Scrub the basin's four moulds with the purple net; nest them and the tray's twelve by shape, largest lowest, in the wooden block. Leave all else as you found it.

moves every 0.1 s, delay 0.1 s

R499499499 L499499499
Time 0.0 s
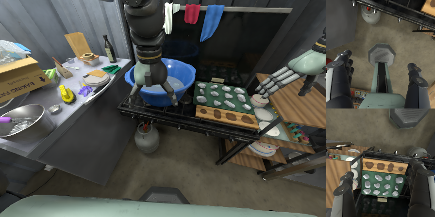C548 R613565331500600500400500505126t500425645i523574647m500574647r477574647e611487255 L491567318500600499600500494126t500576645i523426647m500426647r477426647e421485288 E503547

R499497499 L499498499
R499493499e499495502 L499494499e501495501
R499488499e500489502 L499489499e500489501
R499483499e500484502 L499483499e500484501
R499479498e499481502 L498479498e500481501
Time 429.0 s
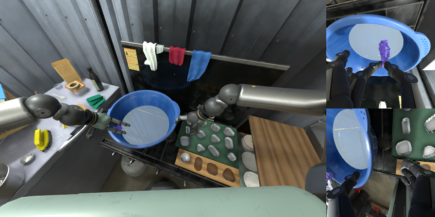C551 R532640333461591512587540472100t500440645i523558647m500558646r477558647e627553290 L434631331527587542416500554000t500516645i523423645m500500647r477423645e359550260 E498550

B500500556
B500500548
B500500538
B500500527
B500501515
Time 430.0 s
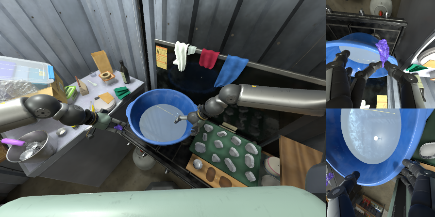C551 R532640333461591512587540472100t500440645i523558647m500558646r477558647e624553293 L434631332527587542416500554000t500516645i523423645m500500647r477423645e357550256 E498550

hold
hold
hold
L489499499500497500500
L476498500500493500500
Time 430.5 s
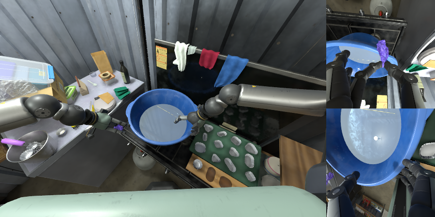C551 R532640333461591512587540472100t500440645i523558647m500558646r477558647e624553293 L433631332527587542416500554000t500516645i523423645m500500647r477423645e357550256 E498550

L463498501500490500500
L454498501500488500500
L450498501500487500500
L450498502500487500500
L450498502500486500500
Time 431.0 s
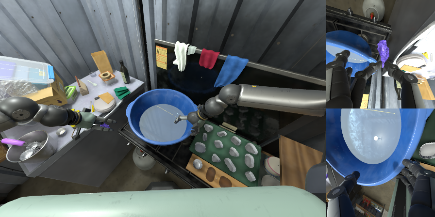C551 R532640333461591512587540472100t500440645i523558647m500558646r477558647e625553294 L411630333518587546407501536000t500516645i523423645m500500647r477423645e355552242 E498550

L449497502501486501500
L449497502501486501500
L451498502500486501500
L453500507500485500500
L458503512500486500500
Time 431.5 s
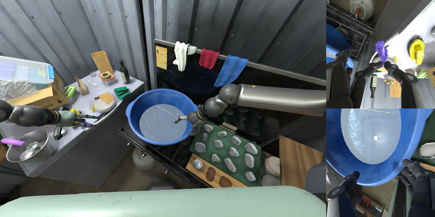C551 R532640333461591512587540472100t500440645i523558647m500558646r477558647e625553294 L383629335505587550401500510000t500516645i523423645m500500647r477423645e354554231 E498550

L470506520500491501500
L482508526
L493511529t500484494m500523486
L498512530t500486494m500521487
Re499500502 L500512529t500484494m500523486e505496535
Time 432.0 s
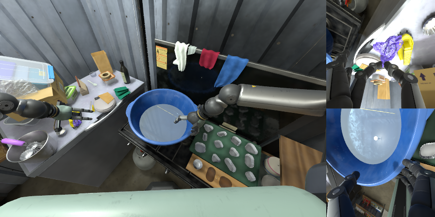C551 R532640333462591512587540472100t500440645i523558647m500558646r477558647e625553293 L371634348500587550400500500000t500516645i523423645m500500647r477423645e354553240 E498550

L501514527t500486494m500521487e505497533
L501516519t500483492m500525484e505500527
L501521509t500480490m500529480e504503517
L501519500t500481491m500528481
L500520493t500486494i500501500m500521487r500501500
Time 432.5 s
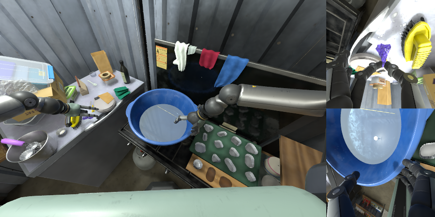C551 R532640332462591512587540472100t500440645i523558647m500558646r477558647e625554293 L371646358500587550400500500000t500516645i523423645m500500647r477423645e357553254 E498550

L500517490
L501515488
L501514488i500499500r500499500
L501514488
L501514488
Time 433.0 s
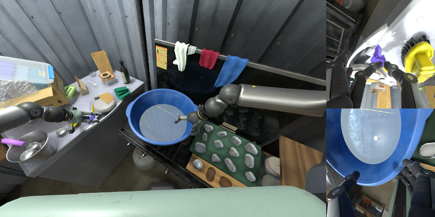C551 R532640333462591512587540472100t500440645i523558647m500558646r477558647e625554293 L371655353499587550400500499000t500516645i523423645m500500647r477423645e356556252 E498550

L501513489i500499500m500520488
L501507492t500493496i500493497m500510493r500493497
Lt500504499i500486492m500489499r500485491
Lt500512500i500478486m500474500r500477485
Lt500515501i500483488m500472501
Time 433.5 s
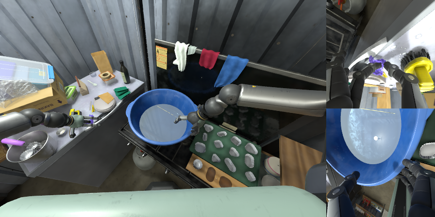C551 R532640333462591512587540472100t500440645i523558647m500558646r477558647e625554293 L371658350500587550400500500011t500519644i523409638m500491645r477408638e356556251 E498550

Lt500511501i500490492m500481501r500489491
Li500496496
hold
Lt500501500i500497498r500499499
L501494495
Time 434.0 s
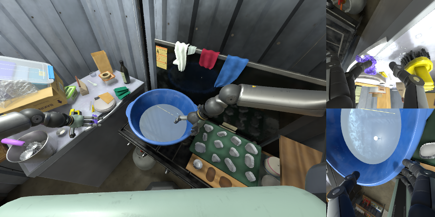C551 R532640333462591512587540472100t500440645i523558647m500558646r477558647e625554293 L371658350500587550400500500040t500530645i523401633m500472646r477398629e356556251 E498550

L501489489i500496496
L501486486
L501486485i500498498
L501486485
L501485485
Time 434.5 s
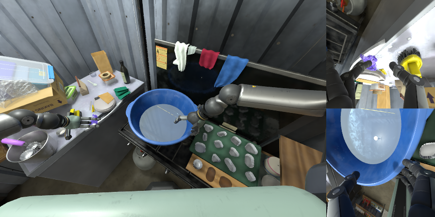C551 R532640333461591512587540472100t500440645i523558647m500558646r477558647e625554293 L371653344499587550400500500040t500530645i523398629m500472646r477397629e355555244 E498550

L501484485
L501483483
L501481480
L501479478
L501481480
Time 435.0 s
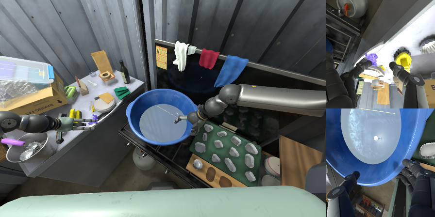C551 R532640333461591512587540472100t500440645i523558647m500558646r477558647e625554293 L371644335499587550400500500040t500530645i523397629m500472646r477397629e354555232 E498550

L501485484
L501492492
hold
hold
hold
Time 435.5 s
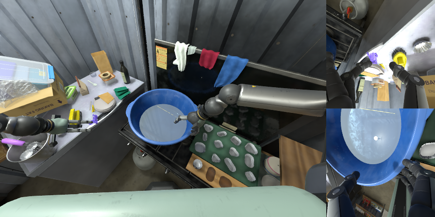C551 R532640333462591512587540472100t500440645i523558647m500558646r477558647e625554294 L371639331499587550400500500040t500530645i523397629m500472646r477397629e354555224 E498550

L504503506
L506509514500499500500
L509514522
L509516525500498500500
L510516526
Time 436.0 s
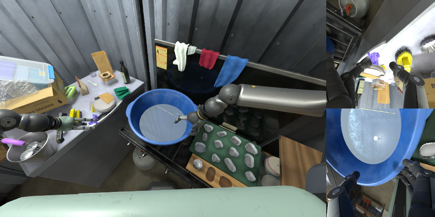C551 R532640333462591512587540472100t500440645i523558647m500558646r477558647e625554294 L373644338499587550400500499040t500530645i523397629m500472646r477397629e354554232 E498550

L510515525
L510515524500499500500
L509515522500498500500e506501535
L506514517e506500528
L503511512e505501520
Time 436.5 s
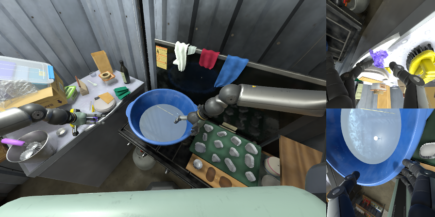C551 R532640333462591512587540472100t500440645i523558647m500558646r477558647e625554293 L378653351498587549400500496040t500530645i523397629m500472646r477397629e356555250 E498550

L502511507
L501510506
L501511505
L501510505
L500506503
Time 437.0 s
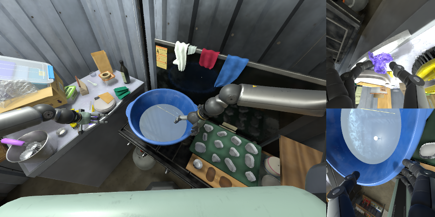C551 R532640333462591512587540472100t500440645i523558647m500558646r477558647e625554293 L378659356498587549400500495040t500530645i523397629m500472646r477397629e358556258 E498550

hold
hold
Lt500499500m500502500
L501500499t500496500m500505500
hold
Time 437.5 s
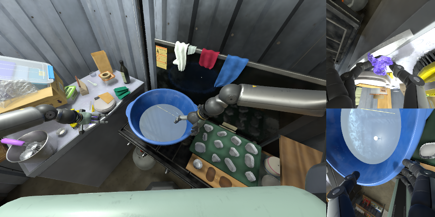C551 R532640333461591512587540472100t500440645i523558647m500558646r477558647e625554293 L378660356497587550400500495039t500529645i523397629m500473646r477397629e359557260 E498550

Lt500496500m500505500
Lt500496500m500505500
Lt500496500m500505500
Lt500496500m500505500
Lt500495500m500505500
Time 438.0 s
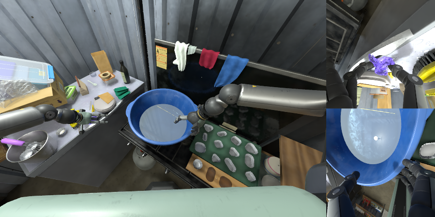C551 R532640333461591512587540472100t500440645i523558647m500558646r477558647e625554293 L378660356497587550400500495027t500526645i523397629m500480647r477397629e359557260 E498550

Lm500505500
Lt500495500m500505500
Lt500495500m500505500
Lt500495500m500501500
Lt500495500
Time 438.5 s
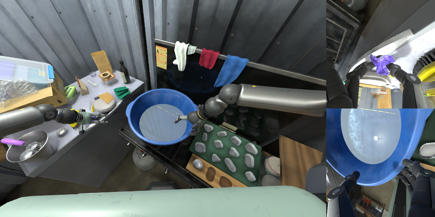C551 R532640333461591512587540472100t500440645i523558647m500558646r477558647e624554293 L378660356497587550400500495019t500521645i523397629m500484647r477397629e358557260 E498550

Lt500495500
Lt500494500
Lm500500499
Lt500494499
Lt500494499
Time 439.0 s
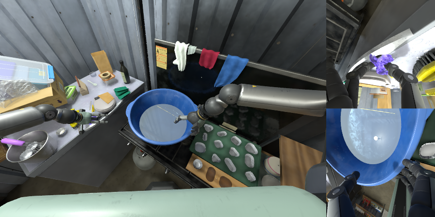C551 R532640333461591512587540472100t500440645i523558647m500558646r477558647e625554293 L378660356497587550400500495015t500516645i523397629m500483647r477397629e359557260 E498550

Lt500494500
hold
Lt500495500
Lt500494499
Lt500493499
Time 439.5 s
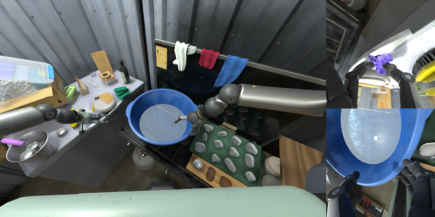C551 R532640333461591512587540472100t500440645i523558647m500558646r477558647e625554294 L378660357497587550400500495012t500513646i523397629m500483647r477397629e359557260 E498550

Lt500493499
Lt500494499
Lt500494500
hold
Lt500499499
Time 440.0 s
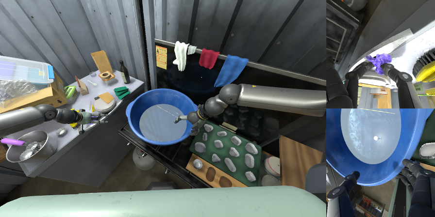C551 R532640333461591512587540472100t500440645i523558647m500558646r477558647e625554293 L378660356497587550400500495006t500506645i523397629m500482647r477397629e359557260 E498550

Lt500491495i500503503m500514495r500503503
Lt500484491i500506505m500526489r500505504
Lt500480488i500506505m500531484r500506505
Li500506505r500506505
L501499498i500506505r500506505
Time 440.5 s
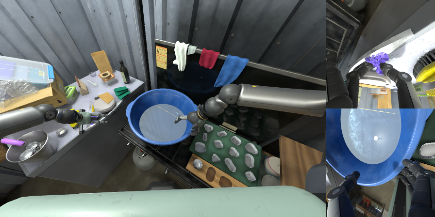C551 R532640333461591512587540472100t500440645i523558647m500558646r477558647e625554293 L378660356498587550400500495000t500504644i523403634m500486645r477403634e359557259 E498550

L501494499i500507505r500507505
L500488499i500507505r500507504
L495486501t500487493i500506504m500521490r500507504
L490488503t500492496i500506503m500513495r500507504
L485493505i500503502r500507504
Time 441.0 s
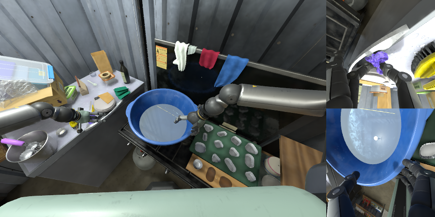C551 R532640333461591512587540472100t500440645i523558647m500558646r477558647e625554293 L377656357498587550400500495001t500504644i523412640m500486646r477413640e358556258 E498550

L484498505i500503502r500507504
L485503505i500504502r500507503
L488506504i500501500
L493508502i500501500
L498509500t500492496m500513495
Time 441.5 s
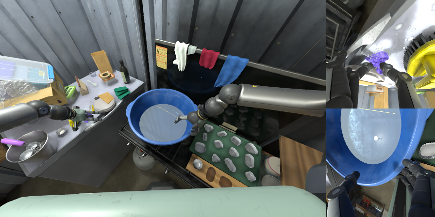C551 R532640333462591512587540472100t500440645i523558647m500558646r477558647e625554293 L369657360498587549400500495001t500504644i523417643m500486646r477422645e359556259 E498550

L500505499t500498498i500496498m500508497r500493497
Lt500510500i500487492m500500499r500486493
Lt500517501i500487491m500494501r500482489
L501499499t500517501i500490492m500492501
Li500492493r500488491
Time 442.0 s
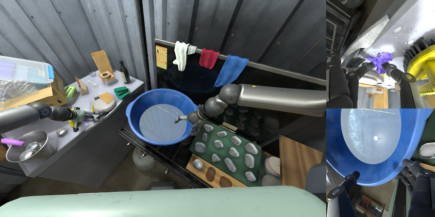C551 R532640333462591512587540472100t500440645i523558647m500558646r477558647e625554293 L369660360498587550400500495018t500517645i523404635m500482646r477406636e359557260 E498550

Lt500506500i500493494
Lt500502500m500499500r500495496
L501498499r500497498
L501493496
L501486492
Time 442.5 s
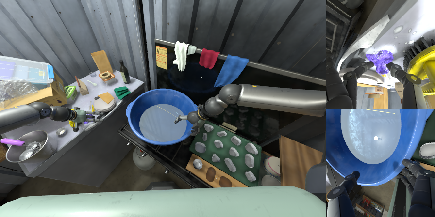C551 R532640332462591512587540472100t500440645i523558647m500558646r477558647e625554293 L369659359498587550400500495026t500523645i523398629m500479646r477397629e359557259 E498550

L501482490
L501481489
L501482488
L501482487
L502480482
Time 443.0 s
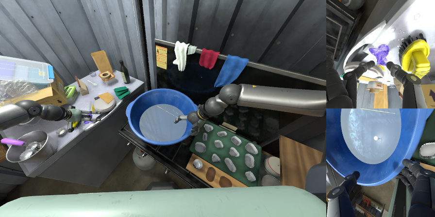C551 R532640333461591512587540472100t500440645i523558647m500558646r477558647e625554293 L369649354498587550400500495026t500523645i523398629m500479646r477397629e356555251 E498550

L502478478
L502477477
L502478476
L502480479
L501484483
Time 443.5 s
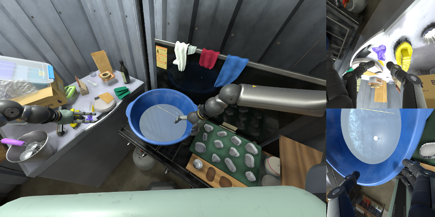C551 R532640333461591512587540472100t500440645i523558647m500558646r477558647e625554293 L370639343498587550400500495026t500523645i523398629m500479646r477397629e354554239 E498550

L501491491
L501497496
L501499499
hold
hold
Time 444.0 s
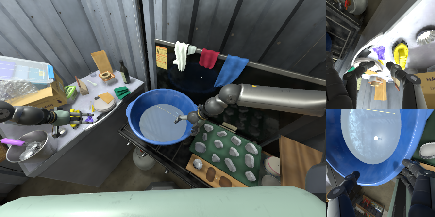C551 R532640333462591512587540472100t500440645i523558647m500558646r477558647e625554293 L370636340498587550400500495026t500523645i523398629m500479646r477397629e354554234 E498550

hold
R501493499t500497500i500503500m500503500r500503500 L512496498500503500500
R501487499t500493500i500507500m500507500r500507500 L525493496500507500500
R501480499t500490500i500510500m500510500r500510500 L537489495501510500500
R501477499t500491501i500510500m500511500r500510500 L544487494500512500500
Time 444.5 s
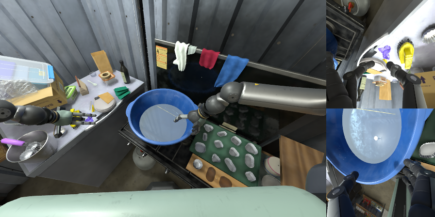C551 R532636333462592512587540472109t500436645i523563647m500563647r477563647e625553293 L377634339501587550400500502026t500523645i523398629m500479646r477397629e354554234 E498550

R501479499t500492501i500508500m500509500r500508500 L548486493500513500500
R501484500i500505500r500505500 L549486494500514500500
R501491499t500496500 L549486494500514500500
Ri500501500 L550485495500514500500
L550486494500514500500e502493523
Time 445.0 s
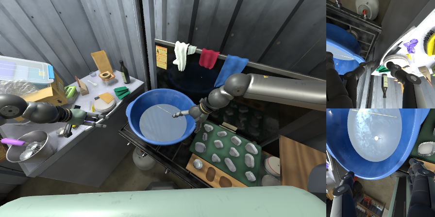C551 R532628333462591512587540472126t500425645i523574647m500574646r477574647e626549292 L402627336513587548404500527026t500523645i523398629m500479646r477397629e354553238 E498550

Re499498500 L550486493500514500500e503491525
L549486494500513499500e505491527
L547487494500513499500e506491527
L539489494500511500500
L529491496500508500500
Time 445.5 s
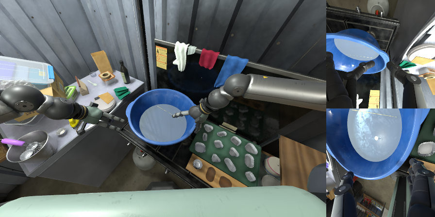C551 R532628333461591512587540472126t500424645i523574647m500574646r477574647e625548292 L430620333525587543414499551026t500523645i523398629m500479646r477397629e357548253 E498550

L516495497
L505498498
L500499499500501500500
hold
hold
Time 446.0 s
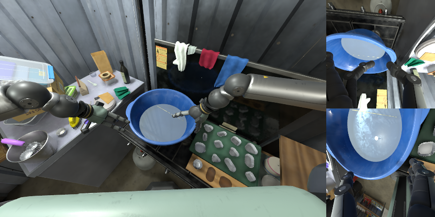C551 R532628333461591512587540472126t500424645i523574647m500574646r477574647e625548292 L434619332527587542416500555026t500523645i523398629m500479646r477397629e357547256 E498550

hold
hold
R500499499
hold
hold
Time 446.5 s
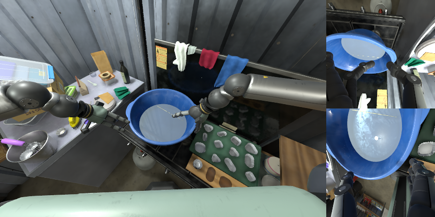C551 R532628333461591512587540472126t500424645i523574647m500574646r477574647e625548292 L434619332527587542416500555026t500523645i523398629m500479646r477397629e357547256 E498550

R500499499
hold
hold
R500502499 L501501499
R500508499e499507501 L501508499e500509501
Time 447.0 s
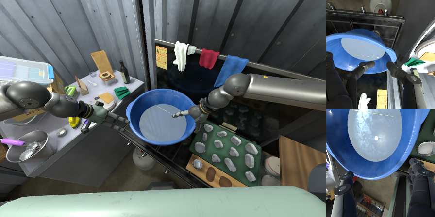C551 R532628333461591512587540472126t500424645i523574647m500574646r477574647e625548292 L434619332527587542416500555026t500523645i523398629m500479646r477397629e357547256 E498550

R500516499e499515501 L500516498e500518501
R501519499e499520501 L500519498e500521500
R501517499e500519501 L500517499e501519501
R501511499e500513500 L501511500e500513501
R500504499
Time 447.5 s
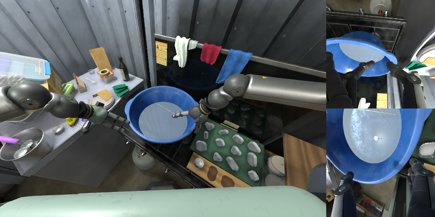C551 R532629332462591512587540472126t500424645i523574647m500574646r477574647e625548292 L434620332527587542416500555026t500523645i523398629m500479646r477397629e357547256 E498550

hold
hold
hold
hold
B500499497
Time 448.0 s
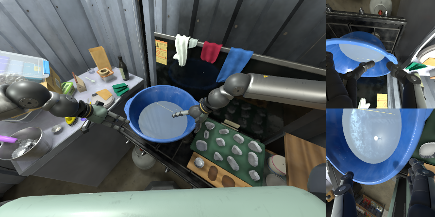C551 R532628333461591512587540472126t500424645i523574647m500574646r477574647e625548292 L434619332527587542416500555026t500523645i523398629m500479646r477397629e357547256 E498550

B498495485
B496489467
L503498498 B494483451
B493479441
B493478436
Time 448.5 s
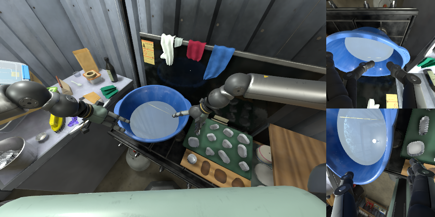C551 R532628332462592512587540472126t500424645i523574647m500574646r477574647e626548292 L434619332527587542416500555026t500523645i523398629m500479646r477397629e358547256 E498550

B493478436
B493481443
B494486456
B497492473
hold
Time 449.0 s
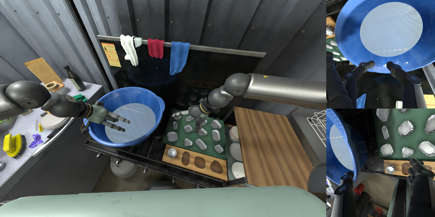C551 R531628333461591512587541472126t500424645i523574647m500574646r477574647e624548293 L433618332527587542416499555026t500523645i523398629m500479646r477397629e356547256 E498550

R497499500
hold
hold
hold
R511499504502500496500
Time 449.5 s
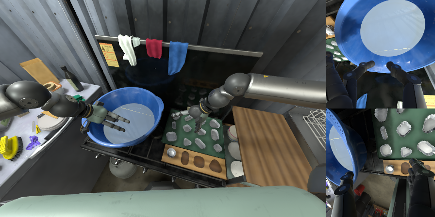C551 R532628332462592512587540472126t500424645i523574647m500574646r477574647e626548292 L434619332527587542416500555026t500523645i523398629m500479646r477397629e358547256 E498550

R520499512505501492500
R527498519507501488500
R533499522508501485500
R536498525509501483500
R536499524509501483500
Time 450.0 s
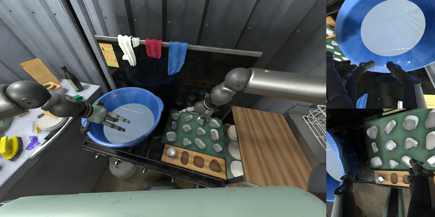C551 R547628343483596524594523474126t500424645i523574647m500574646r477574647e624544294 L434619332527587542416500555026t500523645i523398629m500479646r477397629e357547256 E498550

R537498525510502483500
R536499523509502484500e492491507
R530499519508501486500e491488507
R524499515506501489500e493487505
R513499507503500494500e496493503
